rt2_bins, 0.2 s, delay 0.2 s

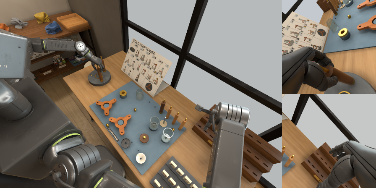R 519 -442 335, 0 0 -100, 100 0 0, 81, tips 13 -10 103, 18 89 104, 3 90 105, -11 90 102, -24 88 86. L 500 347 148, -1 3 -100, -54 84 3, 18, tips 14 -25 103, 20 -57 105, 5 -56 105, -8 -35 48, -18 -35 43. Base. Camera 127 -377 820, 48 39 -78, 65 -76 3

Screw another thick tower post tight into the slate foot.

0 128 128 128 128 128 128 0 128 128 128 128 128 128 128 128 128 128 128 128 128 128 128 129 128 129 126 127 70 244 128 128 128 128 128 128 128 128 128 128 128 128 128 128 128 128 128 128
